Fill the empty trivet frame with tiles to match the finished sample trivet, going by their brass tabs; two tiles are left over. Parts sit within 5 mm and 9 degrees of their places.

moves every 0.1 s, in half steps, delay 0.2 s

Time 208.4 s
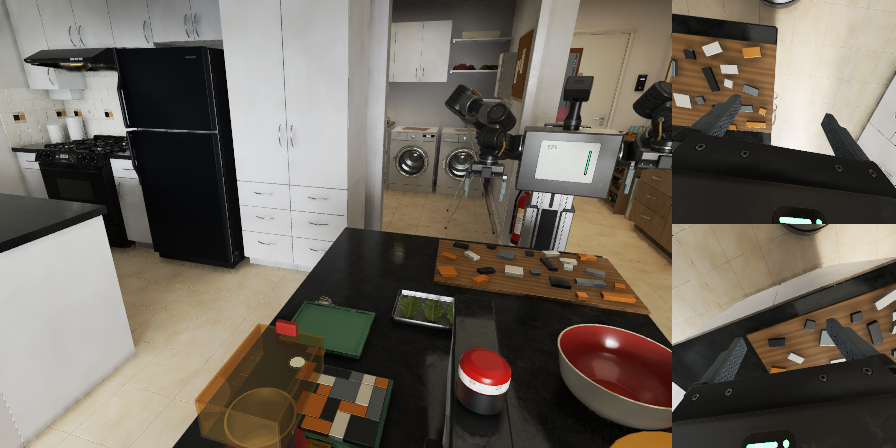C522 R637608576500600500590500456110e627525636 L733586511500600500590500456110e781518553

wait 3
Re496496499 Le505494493
Re493492497 L500502500e508490489
R500502500e493488495 Le512486486
Re493488495 Le512486484
Re491486493 Le512484484
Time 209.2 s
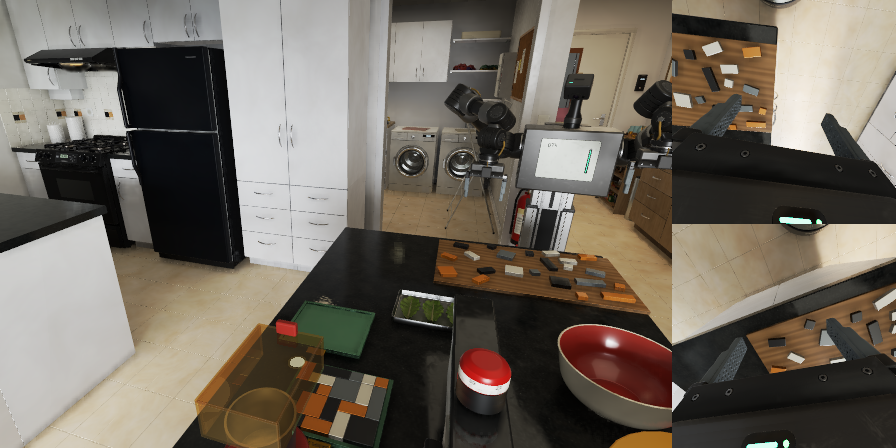C522 R637608576500600500590500456110e626524635 L733586511500600500590500456110e782516552

Re491486493 Le511482482
Re489484492 Le511480482
Re489482492 Le513478480
Re491480491 Le513478480
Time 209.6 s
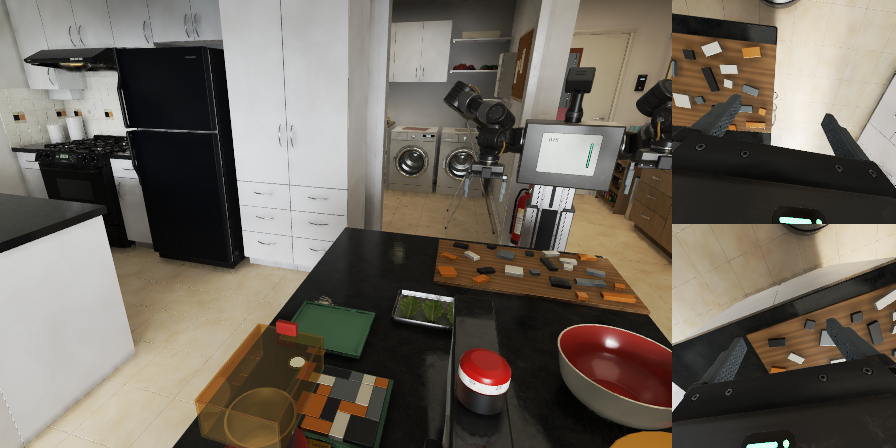C522 R636608576500600500590500456110e624521634 L733586511500600500590500456110e784512548

Re491482491 Le511480480
Re491482491 Le507480483
Re491482491 Le507480483
Re492482489 Le507480483
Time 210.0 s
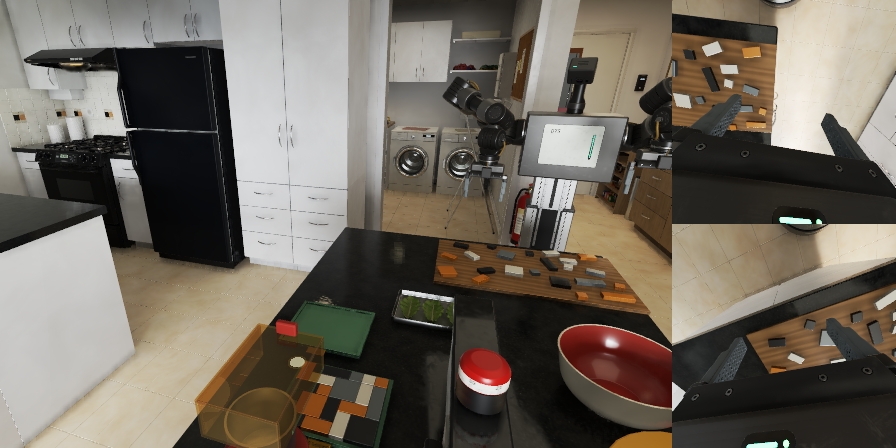C522 R637608576500600500590500456110e623518632 L733586510500600500590500456110e786509545

Re492482489 Le505480483
Re494482489 Le506480485
Re494482491 Le504480485
Re494482489 Le504480485
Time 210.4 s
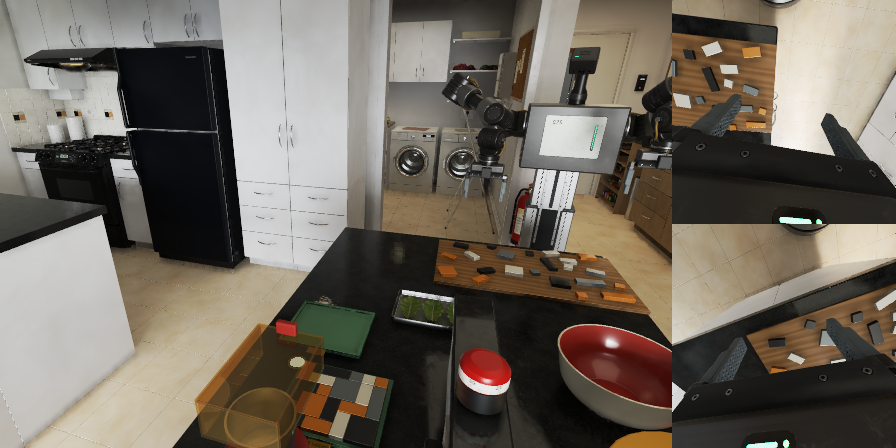C522 R637608576500600500590500456110e621514630 L733586511500600500590500456110e787505542

R502498500e494484491 Le502482488
Re497486492 L500498502e502484489
Re497488494 Le501488492
Re497490496 Le501490494
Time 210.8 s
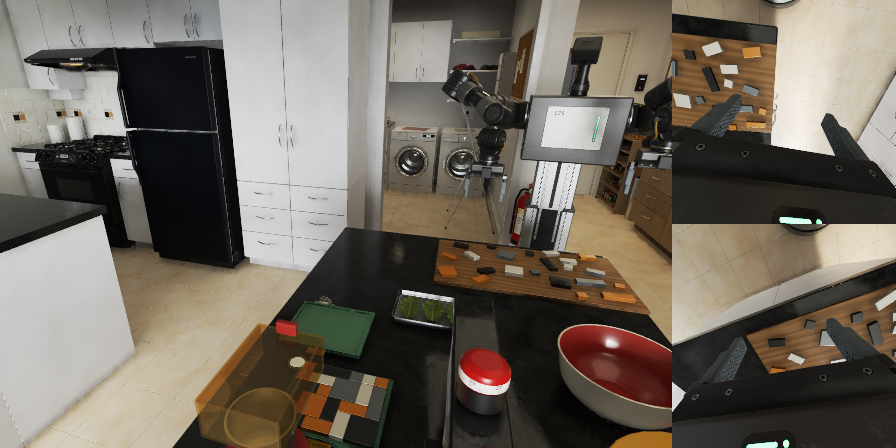C522 R637608576500600500590500456110e620511628 L733586510500600500590500456110e787501539

R500498500 L500498500
Re500494498 Le500494498
hold
hold
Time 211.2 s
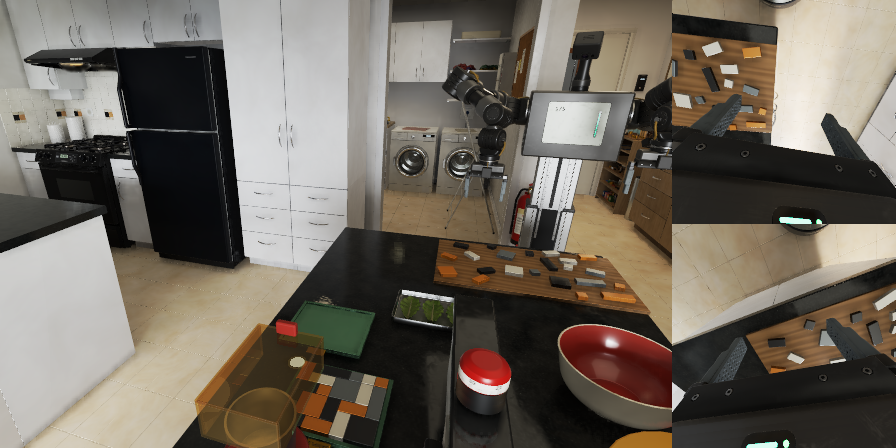C522 R637608575500600500590500456110e620509627 L733586511500600500590500456110e787499538

hold
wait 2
L502502502500504500500
L507514503500514500500
L511528504500526500500e512518488
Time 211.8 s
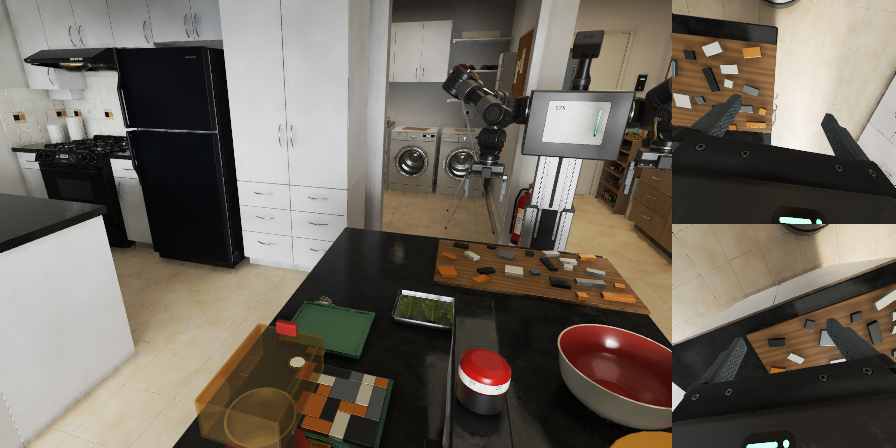C522 R637608575500600500590500456110e620508627 L733586511500600500590500456110e787499538

L515544508502538498500e513532482
L520554511502552498500e517540479
L525566514502562500500e523546478
L529572520502572500500e528556475
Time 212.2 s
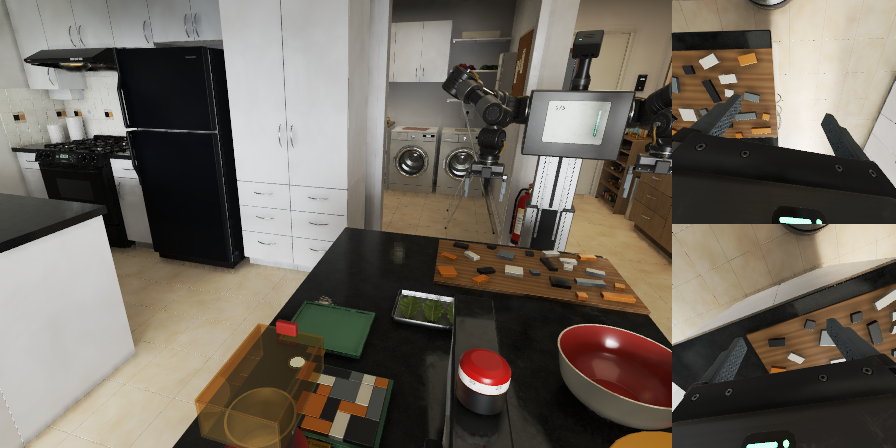C522 R637608576500600500590500456110e620508627 L736593512501600500579499439110e790504534

L532576523502576500500e531556477
L530574526502580500500e531558479
L531574530500582502500e533562481
L531568530500580502500e536562482
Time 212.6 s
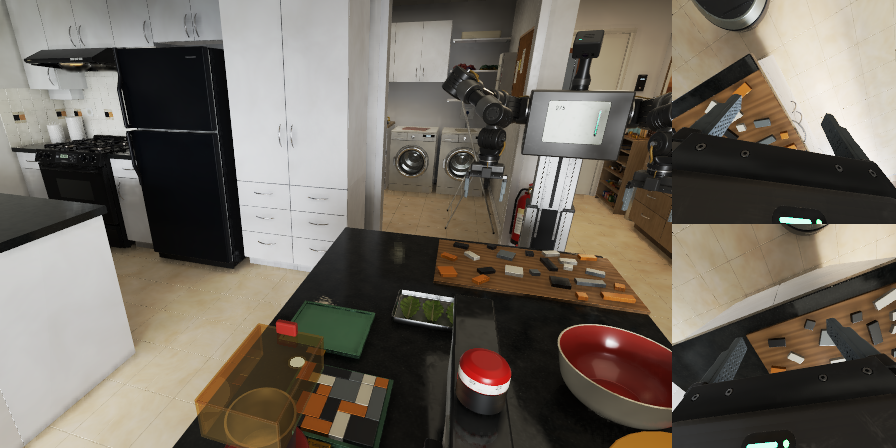C522 R637608575500600500590500456110e620508627 L741605515502600501545500411110e794512531

L531564530500576502500e532556487
L526556526500568502500e533554489
L522546525500560502500e529546491
L519536519498548502500e522534497
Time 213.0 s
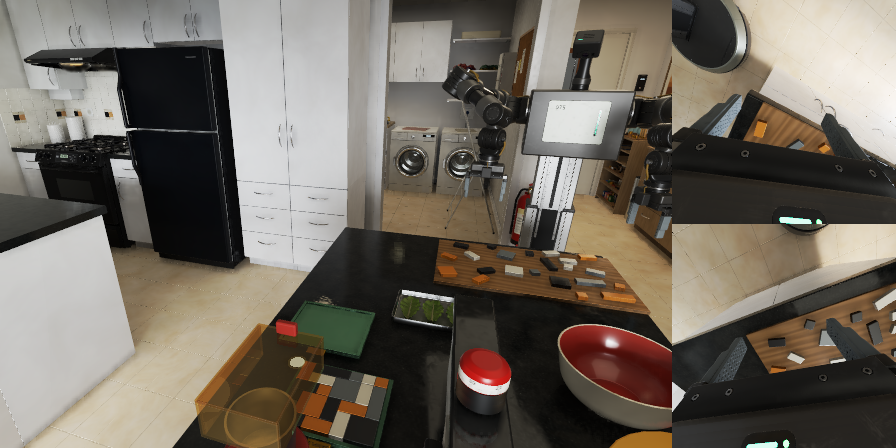C522 R637608575500600500590500456110e620508627 L747619521502600501491501400110e801524527

L515526516498536502500e520522497
L510516511500522500500e510518498
L503504506500510500500
L502504502500504500500
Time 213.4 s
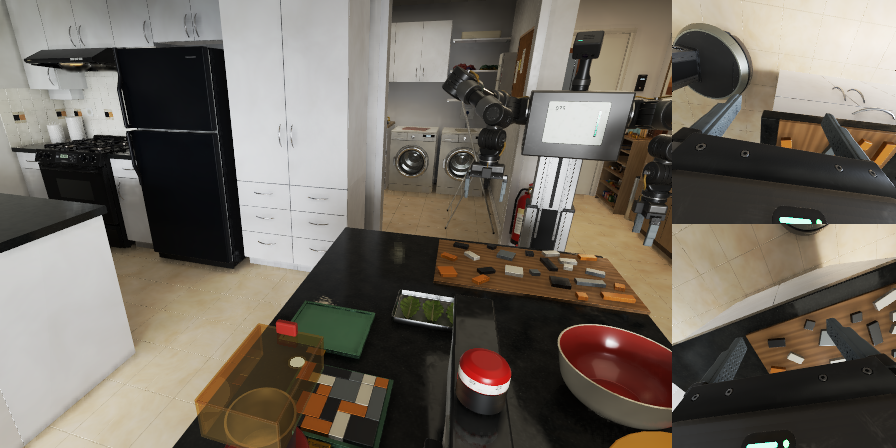C522 R637608575500600500590500456110e620508627 L751628525500600500455500411110e806532526

L500498500
hold
hold
hold
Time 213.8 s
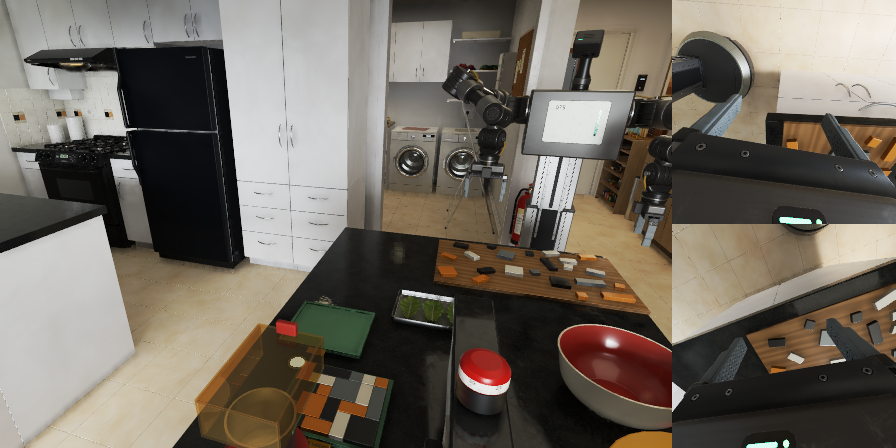C522 R637608575500600500590500456110e620508627 L751628526500600500452500412110e806533526

R502502500500496500500
R506506499500486500500
R512512496500472500500e501516492
R515518496500458502500e500524488
R521524493500446502500e501530484
R527528492500438500500e505532479
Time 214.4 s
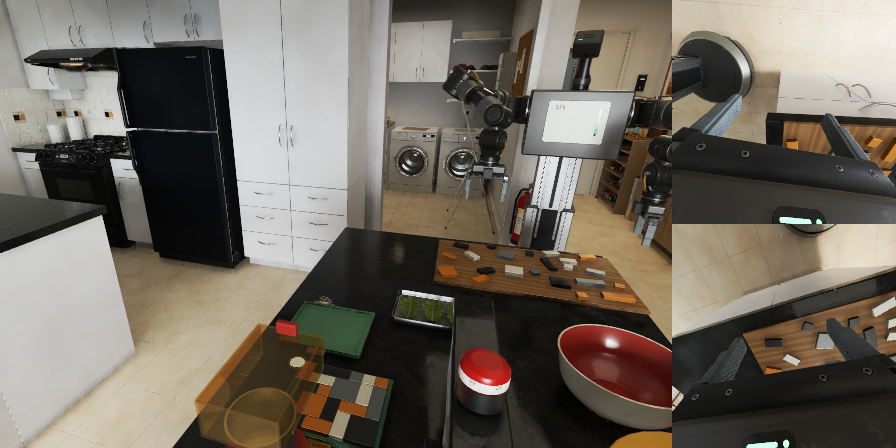C522 R638609575500600500594500465110e620509626 L751628526500600500452500412110e806533526

R531532491502430500500e505536479
R533534493500422500500e506540477
R535536492500418500500e505546479 L500500500
R535536492500418500500e507544479
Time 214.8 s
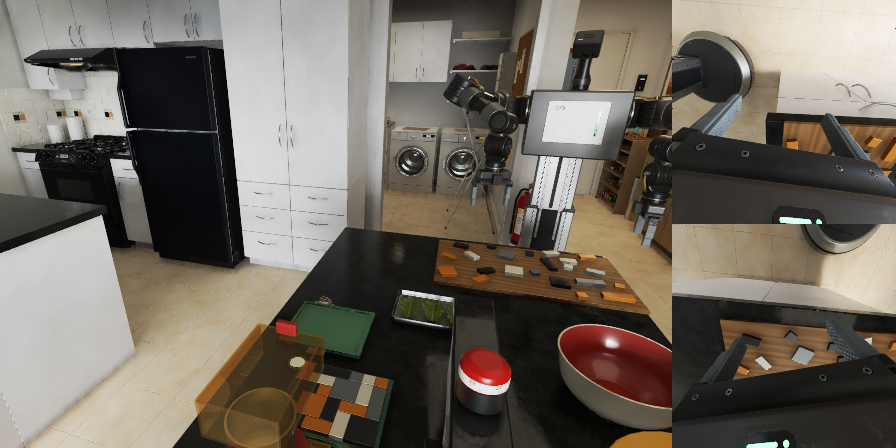C522 R643616573499600501599501513110e621518621 L751628526500600500452500412110e806533526

R536536494500422500500e507546481
R536532496500424500500e507540483
R532528497500432500500e508538485
R528524498500442498500e506532489
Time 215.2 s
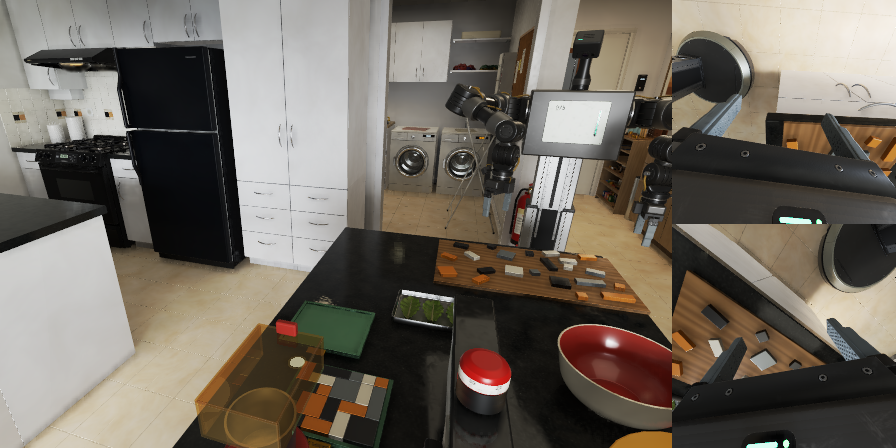C522 R650622572499600500581500559110e622525618 L751628525500600500452500412110e806533526

R524520498500452498500e505528491
R516514499500464500500e503518493
R510508498500478500500e501510496
hold
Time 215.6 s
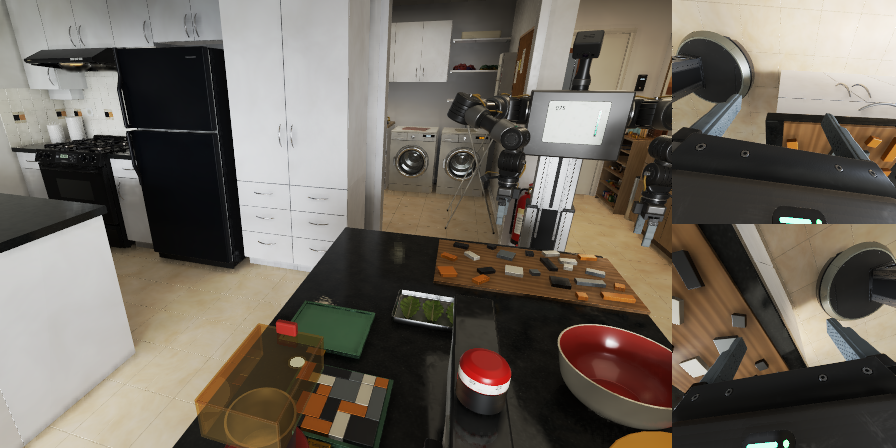C522 R656628571500600500546500589110e623532615 L751628525500600500452500412110e806533526

R502500500
hold
hold
hold
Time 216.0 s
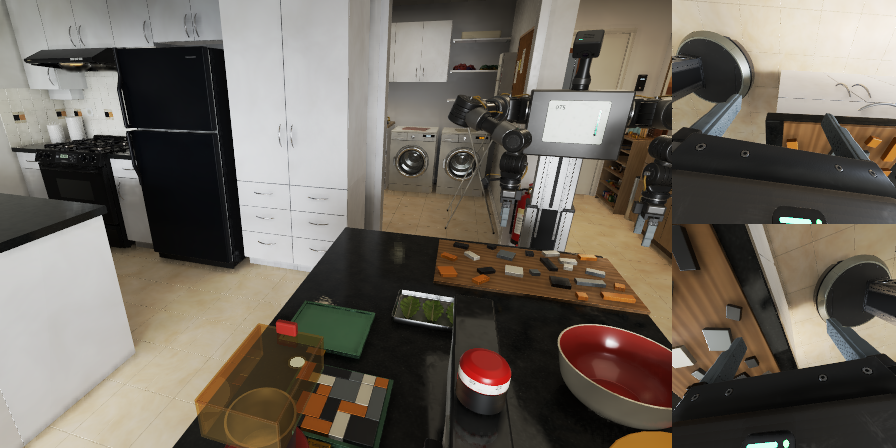C522 R657629571500600500540500592110e624533614 L751628525500600500452500412110e806533526

B502500497
B508500484
B515500467
R494502499 L493502497 B521499455
L489502498 B521499455
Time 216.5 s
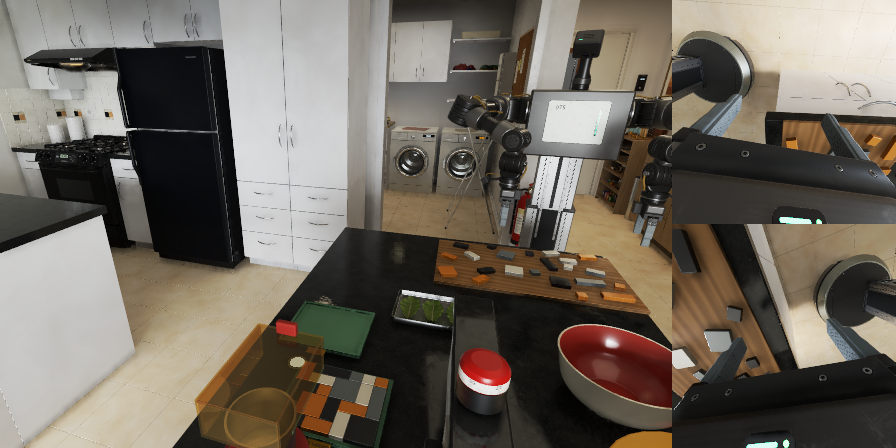C522 R654628573499600500543500590110e620533618 L747628524500600500450500414110e799533521

B515500468
hold
R513492504 L515496504
hold
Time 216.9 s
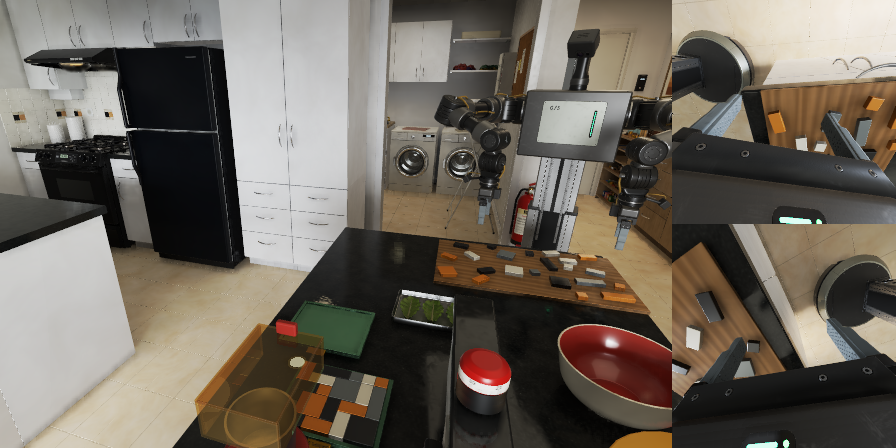C522 R638629578501600501553499585110e613533626 L725629519501600500441501420110e781533513

R508496501
hold
hold
hold
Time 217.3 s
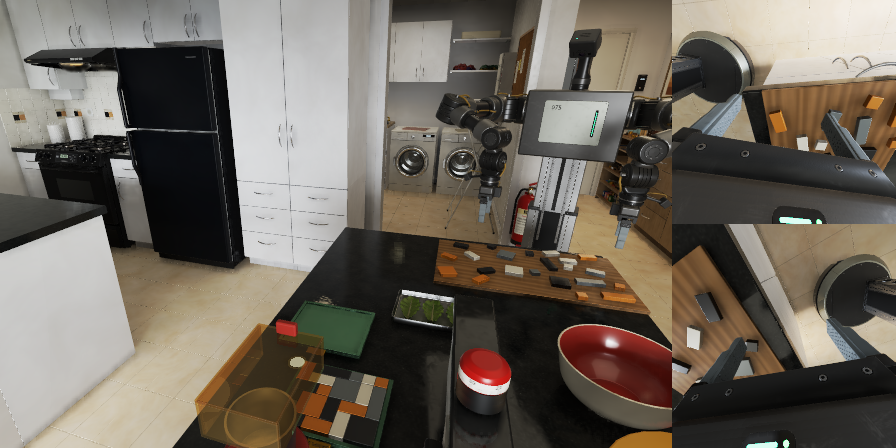C522 R642628579499600500552500585110e613533626 L729628520500600500441500419110e782533513

hold
hold
hold
R501506478500508500460 L482504489500500500460
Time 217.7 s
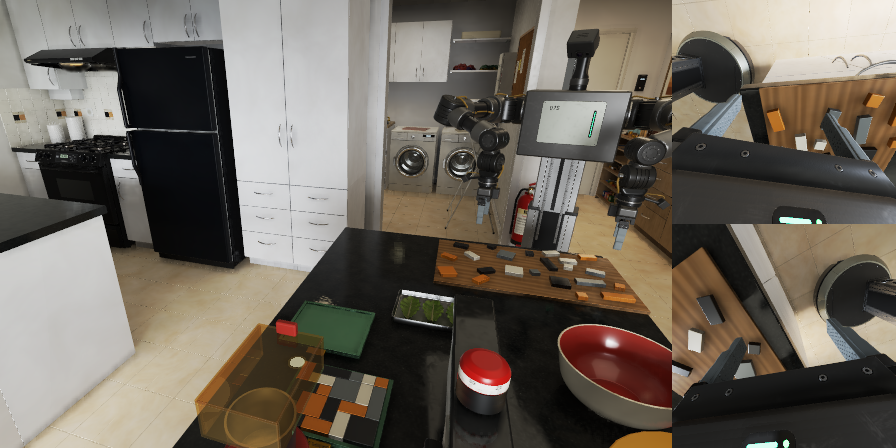C522 R640629578500600500553500585110e613533626 L727629520500600500441500420110e782533513

R498512452500518500460 L462508476500500500460
R502518423500528500460 L443512462500500500460
R506522408500532500460 L436514453
R508526410500532500460 L429516450
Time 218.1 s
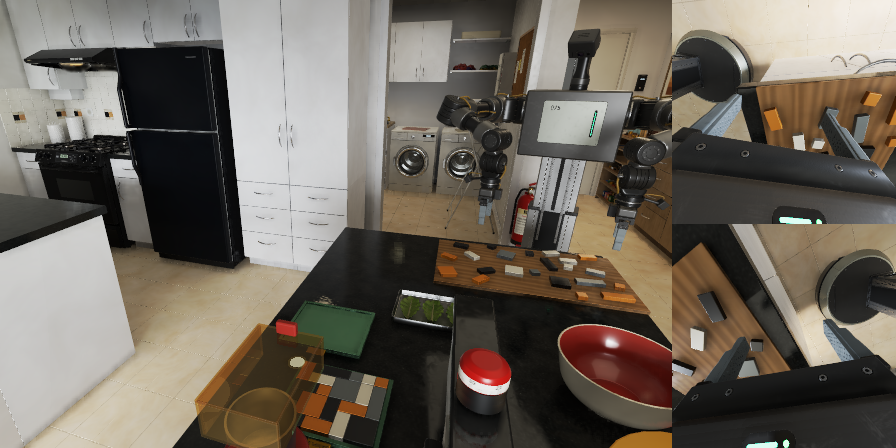C522 R641630572500600500559500581088e618535620 L723629517500600500441500419110e777534514

R507526426500528500472 L431518450498498500460
R503526453498522500500 L437520457498498500460
R498524476498516500500 L448522468498498500465
R499516492 L466522479
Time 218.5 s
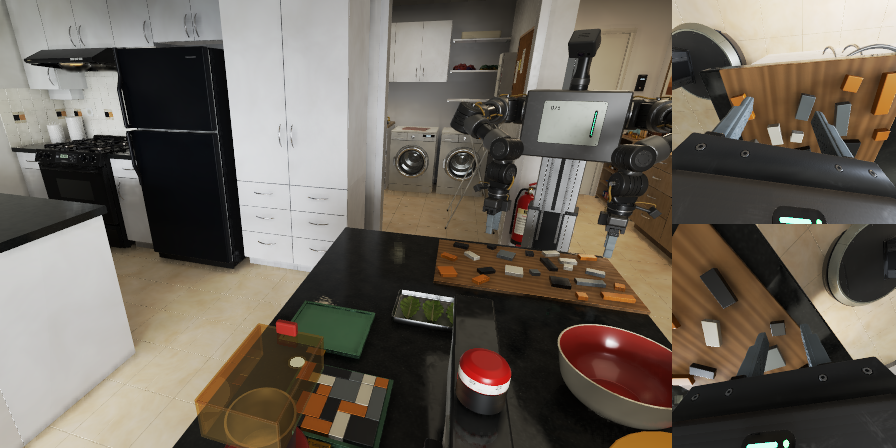C522 R642634557501600501573499568038e627540610 L711632508500600501441501419073e765537518

L482522489
R502500500
L500504498
hold
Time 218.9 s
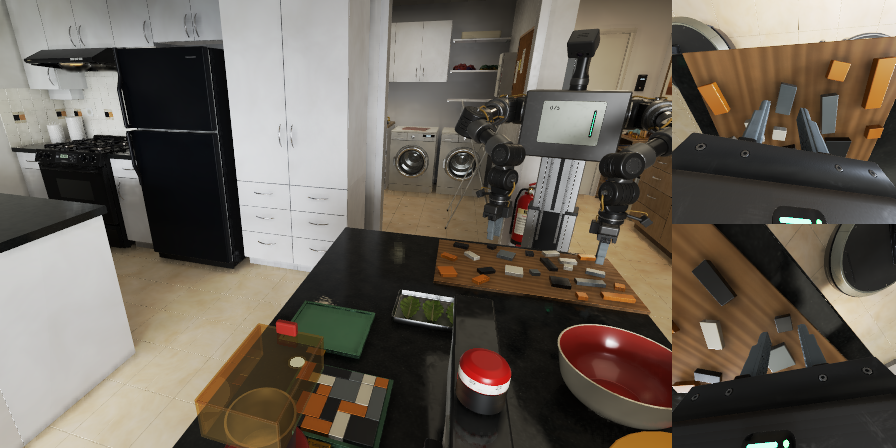C522 R642638554501600500578499563038e630543607 L703637503500600500442500419038e755542523

hold
hold
hold
R500522500 L500522500
